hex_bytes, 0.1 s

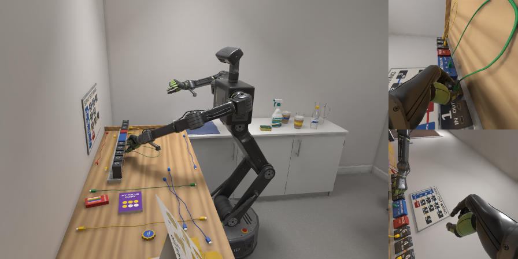R -175 455 2021, -83 43 -35, -7 -71 -70, 8, tips 15 31 125, 16 63 126, 6 43 74, -10 40 66, -21 39 60. L -385 727 1555, -72 70 -4, 15 10 -98, 0, tips 15 -39 124, 16 -62 125, 7 -45 63, -10 -43 56, -22 -42 51. Base. Camera 781, 1 35 94, 100 -3 0

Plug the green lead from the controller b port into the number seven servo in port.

800800800800800800EC78008008008008008008008008008008008008008008007F3806800800800800FEE80A7EA7F681180D7F2800800800800800800800800800800800800
